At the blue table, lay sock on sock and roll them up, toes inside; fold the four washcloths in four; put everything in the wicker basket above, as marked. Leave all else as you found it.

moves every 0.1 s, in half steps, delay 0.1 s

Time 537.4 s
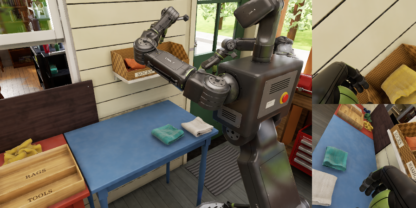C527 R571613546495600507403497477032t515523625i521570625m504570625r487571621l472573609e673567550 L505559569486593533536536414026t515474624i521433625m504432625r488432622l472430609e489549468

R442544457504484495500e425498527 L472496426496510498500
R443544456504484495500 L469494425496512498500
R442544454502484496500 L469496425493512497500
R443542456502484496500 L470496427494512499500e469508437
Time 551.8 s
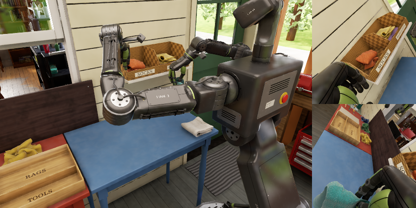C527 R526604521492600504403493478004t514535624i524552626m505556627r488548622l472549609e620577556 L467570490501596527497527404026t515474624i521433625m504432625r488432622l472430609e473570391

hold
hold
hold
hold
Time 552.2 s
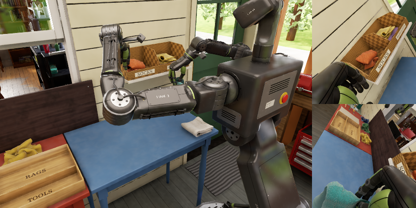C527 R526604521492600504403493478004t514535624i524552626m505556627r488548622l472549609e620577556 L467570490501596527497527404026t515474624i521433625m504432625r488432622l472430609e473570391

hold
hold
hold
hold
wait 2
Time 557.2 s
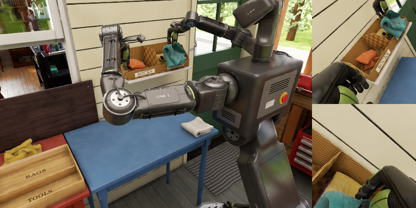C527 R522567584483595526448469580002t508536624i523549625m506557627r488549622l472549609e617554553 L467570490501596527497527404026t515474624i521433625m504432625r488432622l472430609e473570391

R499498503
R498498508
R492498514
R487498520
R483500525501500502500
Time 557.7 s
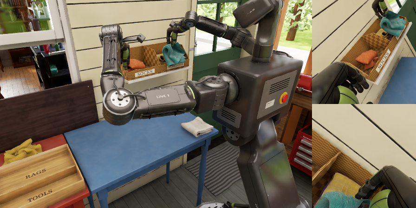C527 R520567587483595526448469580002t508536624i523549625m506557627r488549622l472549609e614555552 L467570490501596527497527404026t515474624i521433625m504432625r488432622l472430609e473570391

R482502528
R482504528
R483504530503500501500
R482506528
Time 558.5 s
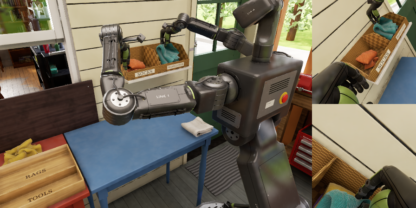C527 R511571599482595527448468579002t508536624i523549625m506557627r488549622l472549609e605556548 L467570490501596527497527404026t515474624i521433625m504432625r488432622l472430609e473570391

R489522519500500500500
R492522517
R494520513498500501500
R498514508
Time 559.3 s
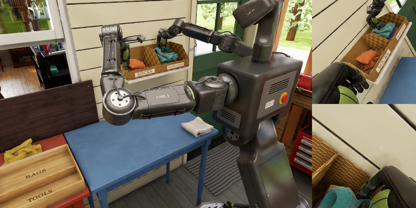C527 R507579605483595526448469580002t508536624i523549625m506557627r488549622l472549609e598560545 L467570490501596527497527404026t515474624i521433625m504432625r488432622l472430609e473570391

hold
hold
R504502500499502498500
R504506500
R503508498499500498500
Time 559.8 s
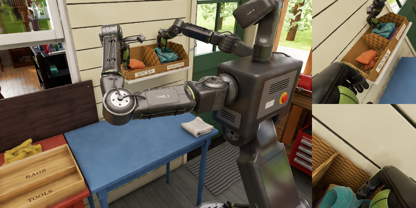C527 R507580605484595525449470580002t508536624i523549625m506557627r488549622l472549609e597560545 L467570490501596527497527404026t515474624i521433625m504432625r488432622l472430609e473570391

R503508498499500498500
R505504497
hold
hold
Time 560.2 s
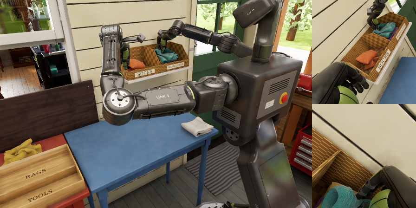C527 R507582605485596525448471580002t508536624i523549625m506557627r488549622l472549609e597560545 L467570490501596527497527404026t515474624i521433625m504432625r488432622l472430609e473570391

R504498500
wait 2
Ri496485493r500498499
Rt509522492i497492496m499492495r499503500l499505501
R504494500t508504499i499507500m498503498r499512500l499512501
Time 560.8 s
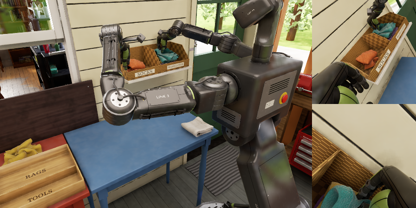C527 R507582605485596525448471580002t507536623i522550625m505557627r487550622l472550610e597561545 L467570490501596527497527404026t515474624i521433625m504432625r488432622l472430609e473570391

R504494500498500501500t508491501i499512500m499509498r500516500l500518500
R503494498t508488501i499517500m499510498r501512499
R503494498t506489501i499514499m500508499r501508499l501506499
Rt502495500i500507500m500503500l501504499
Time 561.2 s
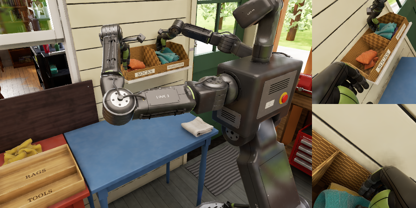C527 R507581605484596524448471581024t515527624i521565625m504567625r487565622l472567610e597560545 L467570490501596527497527404026t515474624i521433625m504432625r488432622l472430609e473570391

Rt500499500i500501500
Rt499501500
Ri500499500
Ri500499500
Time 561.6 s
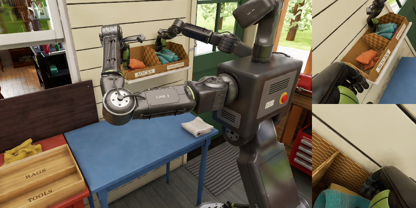C527 R507581605484596524448471581029t516525624i521569625m504568625r488568621l473570609e597560545 L467570490501596527497527404026t515474624i521433625m504432625r488432622l472430609e473570391

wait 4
R505498497
R507498496
hold
hold
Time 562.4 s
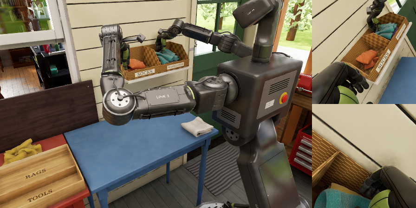C527 R507581605484596524448471581028t515525624i521568625m504568625r488568621l473570609e597560545 L467570490501596527497527404026t515474624i521433625m504432625r488432622l472430609e473570391

R504498500
hold
R503492498
R505484497
R507472496
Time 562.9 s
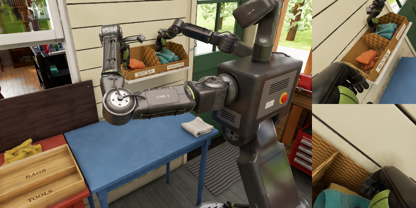C527 R507580605484596524448471581028t515525624i521568625m504568625r488568621l473570609e597560545 L467570490501596527497527404026t515474624i521433625m504432625r488432622l472430609e473570391

R507462496
R508456490503498501500
R515452486
R525448479500496500500
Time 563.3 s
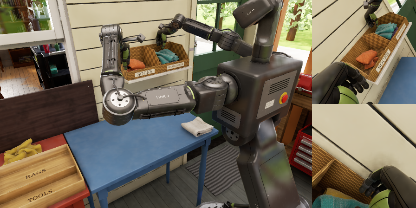C527 R508572604484596525448470580028t515525624i521568625m504568625r488568621l473570609e597556544 L467570490501596527497527404026t515474624i521433625m504432625r488432622l472430609e473570391

R531450471497492499500
R541454464497492499500e544478517
R549460457499492498500e553480520
R552472455499490498500
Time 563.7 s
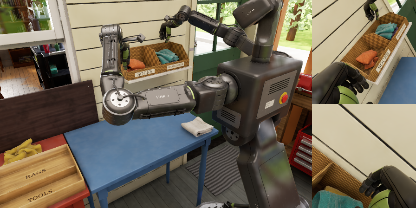C527 R515562597483596523444471578028t515525624i521568625m504568625r488568621l473570609e604552547 L467570490501596527497527404026t515474624i521433625m504432625r488432622l472430609e473570391

R550486456496488498500
R549494457496486498500
R550500459496484498500
R550500459496482498500
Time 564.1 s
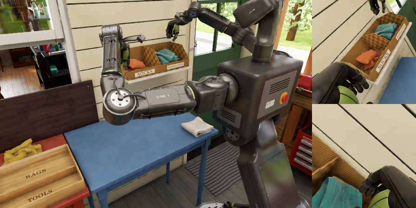C527 R526559586482596520435473571028t515525624i521568625m504568625r488568621l473570609e620552553 L467570490501596527497527404026t515474624i521433625m504432625r488432622l472430609e473570391

R551500458498482497500
R553498457498480497500e553504509
R553498457495482496500
R556498457496482498500
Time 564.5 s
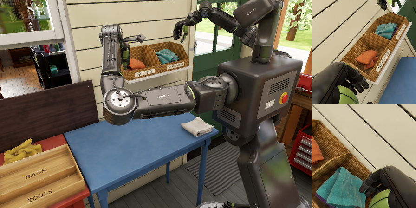C527 R536559578482597517426475563028t515525624i521568625m504568625r488568621l473570609e630554555 L467571490501596527497527404026t515474624i521433625m504432625r488432622l472430609e473570391

R556498457496482498500
R552498459496482498500
R549498462498484497500
R542500469498488497500
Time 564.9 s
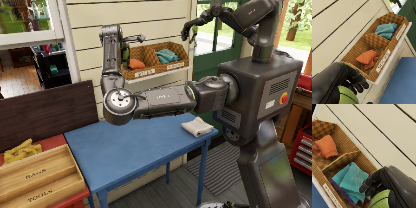C527 R547559569481597513418477553028t515525624i521568625m504568625r488568621l473570609e641556556 L467570490501596527497527404026t515474624i521433625m504432625r488432622l472430609e473570391

R534498476497490499500
R524498482497494499500
R517498489499496498500
R511498495
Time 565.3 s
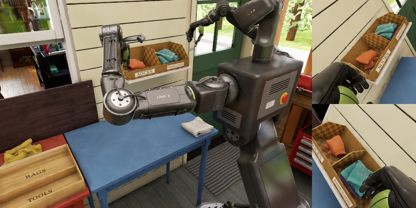C527 R553559564482598510415479548028t515525624i521568625m504568625r488568621l473570609e647557556 L467570490501596527497527404026t515474624i521433625m504432625r488432622l472430609e473570391

R505498497
hold
hold
hold
hold
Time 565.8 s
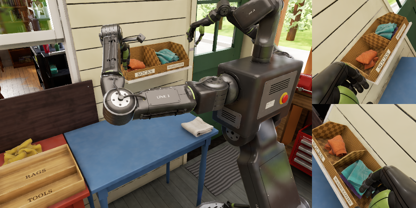C527 R554559564482598510414479548028t515525624i521568625m504568625r488568621l473570609e647557556 L467570490501596527497527404026t515474624i521433625m504432625r488432622l472430609e473570391

R504498500 L507496503
R507498500 L510494508498502501500
R510500501500498500500 L514492515499504503500
R512502500 L517490520499504503500
R513500501498496501500 L523486525499504503500
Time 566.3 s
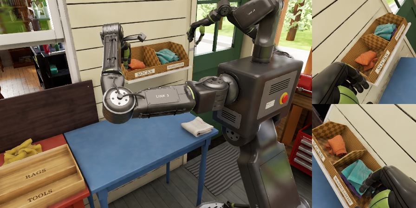C527 R554559564482598510414480547028t515525624i521568625m504568625r488568621l473570609e648558556 L468570492501597526495526404026t515474624i521433625m504432625r488432622l472430609e472570393

R514500500 L528484532498506504500e491484534
R517502501501496502500 L532484539499508506500
R519504500501496502500 L536482546499508506500
R522504500500496500500 L539482551498508504500
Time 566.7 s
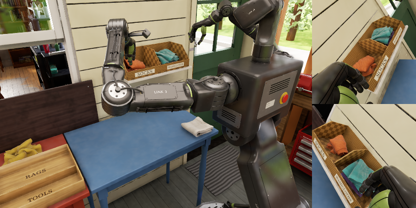C527 R557560564481598510413479545028t515525624i521568625m504568625r488568621l473570609e651559556 L473567499499597525490525404026t515474624i521433625m504432625r488432622l472430609e470567401

R523504502500494500500 L542480554499510506500
R523504502500494500500 L543484556499510506500
R523504502498494501500 L543486556499510506500
R524504501500494500500 L543490556497510507500
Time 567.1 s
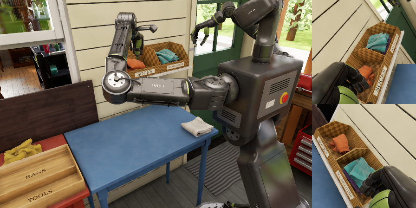C527 R561561565481598509411479541028t515525624i521568625m504568625r488568621l473570609e656561556 L482564512497597523481522404026t515474624i521433625m504432625r488432622l472430609e468563418

R523506499500496500500 L541492557498510508500
R522506500500496500500 L539496558500510507500
R522506500500496500500 L539498558502510506500e510484557
R522506500500494500500e520504494 L538500559500508504500
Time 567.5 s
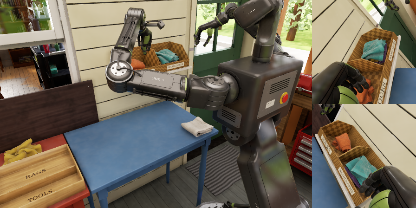C527 R566563566481598508410479538028t515525624i521568625m504568625r488568621l473570609e661564555 L490563525494597522473520406026t515474624i521433625m504432625r488432622l472430609e470559432

R521506499 L538498559502508506500
R522504500500496500500 L539498561500508507500
R522506500500494500500 L539502561500508507500
R520506502 L536502560502508506500
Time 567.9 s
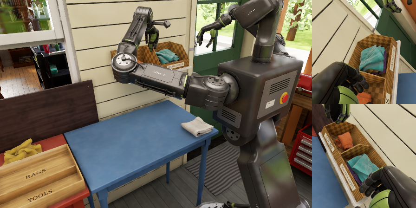C527 R570564566480598507409479535028t515525624i521568625m504568625r488568621l473570609e664564554 L497563537492597522467518408026t515474624i521433625m504432625r488432622l472430609e473557442

R519508500500496500500 L536502560502510506500
R521508499498496501500 L533500559502510506500
R522508498500496500500 L532502558502508506500
R523508499500494500500 L533502555502508506500
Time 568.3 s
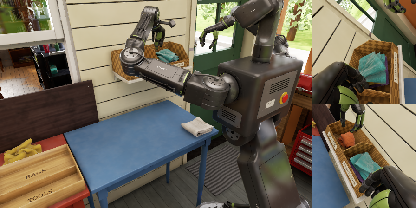C527 R574567567480598506408479532028t515525624i521568625m504568625r488568621l473570609e669567552 L505564551489597523459517410026t515474624i521433625m504432625r488432622l472430609e479555456

R523508499500494500500 L533504555502508506500e538488552
R526510500500494500500 L529508553502508506500
R528512499500494500500 L527514549502506506500
R527512497500494500500 L525524543500506504500
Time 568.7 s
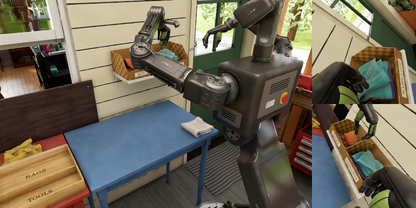C527 R579569567480598506406479528028t515525624i521568625m504568625r488568621l473570609e674569550 L512565564486596524453515413026t515474624i521433625m504432625r488432622l472430609e486553467

R525512498500494500500 L521530541
R522512498500494500500 L516532533501504502500
R519510497500494500500 L514530526502504503500
R517506496500494500500 L510526520
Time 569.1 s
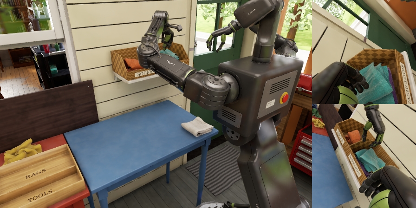C527 R585572568479598505405479524028t515525624i521568625m504568625r488568621l473570609e680571547 L517572574485596524449514415026t515474624i521433625m504432625r488432622l472430609e493556475

R515506498 L510520515501502502500
R511504498500498500500 L506512510
R505502497 L503508505500502500500
R502500496 L500504500
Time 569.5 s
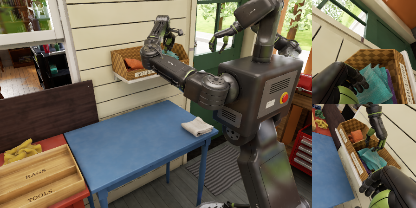C527 R589574568479598504404479521028t515525624i521568625m504568625r488568621l473570609e683572545 L519576579483595525448513416026t515474624i521433625m504432625r488432622l472430609e495558478

hold
hold
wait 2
R498496497 L498496494
R495496496 L496496493
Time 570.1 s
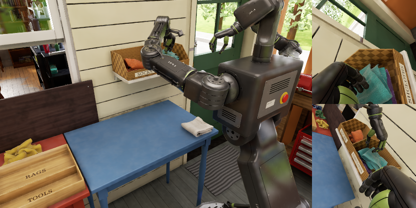C527 R589575568479598504404479520028t515525624i521568625m504568625r488568621l473570609e683572545 L519577579484595525447513416026t515474624i521433625m504432625r488432622l472430609e496559478

hold
hold
R500498496
hold
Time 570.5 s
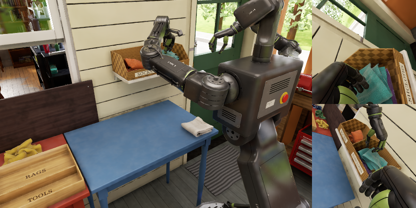C527 R588574568479598504404479521028t515525624i521568625m504568625r488568621l473570609e683572545 L518577579484595525447513416026t515474624i521433625m504432625r488432622l472430609e495558478

L500500496
L501504497
L499508498
L499514498500498500500
L502520499499498498500
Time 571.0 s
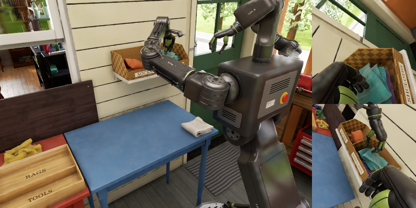C527 R588574568479598504404479521028t515525624i521568625m504568625r488568621l473570609e683572545 L519578579484595525447513416026t515474624i521433625m504432625r488432622l472430609e495559478

L502522499499498498500
L500522500499498498500
L500520500499498498500
L502518499499498498500
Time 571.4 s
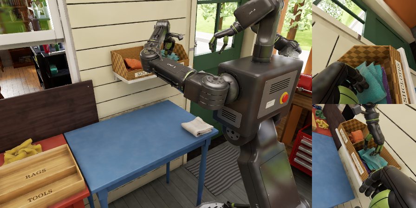C527 R588574568479598504404479521028t515525624i521568625m504568625r488568621l473570609e683572545 L519583579484596524449513415026t515474624i521433625m504432625r488432622l472430609e495562478

L501514497
L499510498
L499502498500500500500
hold
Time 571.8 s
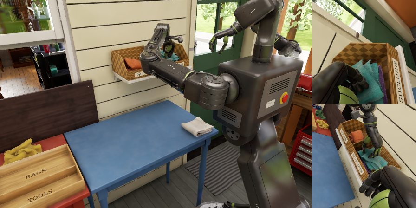C527 R588574568479598504404479521028t515525624i521568625m504568625r488568621l473570609e683572545 L519587580485596523450513414026t515474624i521433625m504432625r488432622l472430609e495564479

L500496496
hold
hold
L497498495502500499500e499496498
L497498495504500495500
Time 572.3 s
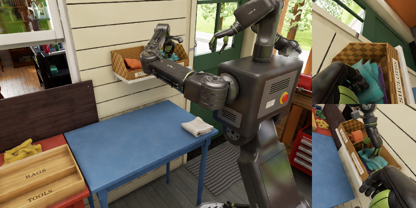C527 R588574568479598504404479521028t515525624i521568625m504568625r488568621l473570609e683572545 L519587580485596523450513414026t515474624i521433625m504432625r488432622l472430609e494563478

L496498493509500492500
L496500493512500490500
L492500491514500489500
L494502490515500486500
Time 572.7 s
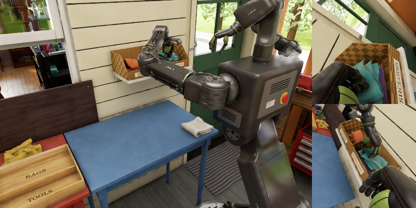C527 R589574568479598504404479521028t515525624i521568625m504568625r488568621l473570609e683572545 L518587580490595529451520415026t515474624i521433625m504432625r488432622l472430609e491566476

L495502492516502485500
L493502493516502485500
L493502493517500486500
L496502493517500486500
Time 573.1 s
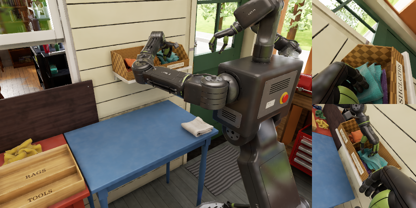C527 R588574568479598504404479521028t515525624i521568625m504568625r488568621l473570609e683572545 L517588579500592540453535419026t515474624i521433625m504432625r488432622l472430609e486572471

L496502493517502486500
L493504493517502486500
L495506492517502486500
L496506493515502486500
